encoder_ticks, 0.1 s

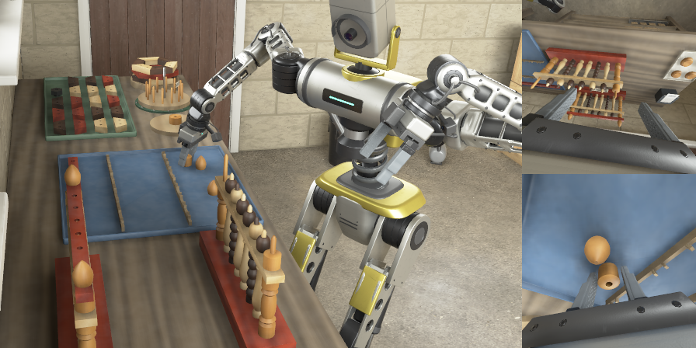R joints 83 133 -123 117 58 -47 68, 99 -574 27, 9 -25 -96, 94 34 0, 42. L joints -16 100 52 122 117 -81 4, 367 274 395, 41 -34 -85, 64 77 0, 110. Torso joints 394. Base. Camera 1392 913 918, -67 -61 -43, -69 72 6
2995,3563,652,3377,2709,1510,2821,42,1861,3189,2637,3431,3375,1125,2088,110,394,0,0,2048

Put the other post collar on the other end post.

2997,3560,646,3374,2706,1514,2824,42,1861,3190,2638,3431,3375,1124,2088,110,394,0,0,2048
